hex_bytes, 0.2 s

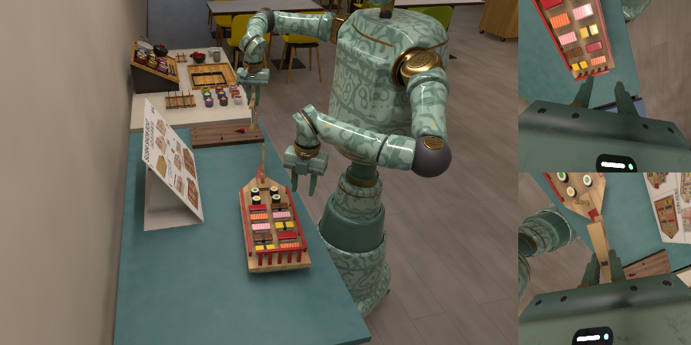R -14 590 1304, 1 100 1, -99 1 11, 17. L 133 655 863, 0 100 -1, 93 -1 -37, 39. Base. Camera 1713, 1 57 82, 100 -1 0

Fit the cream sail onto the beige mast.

A256A37CC7F67E9690E88800800800800800800A5B800800800
